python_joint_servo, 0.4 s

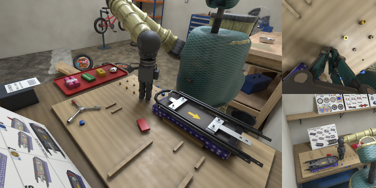R joints 128 26 68 113 -59 -75 -48, 600 30 39, -1 0 -100, -82 -57 1, 9. Torso joints 404. Camera 978 428 415, -55 -62 -56, -77 64 5
arm.servo_j([2.237, 0.447, 1.181, 1.970, -1.027, -1.309, -0.844])
arm.gripper.move(0.009)
torso.move(0.404)

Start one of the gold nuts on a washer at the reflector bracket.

arm.servo_j([2.238, 0.452, 1.195, 1.963, -1.022, -1.327, -0.846])
arm.gripper.move(0.007)
torso.move(0.405)
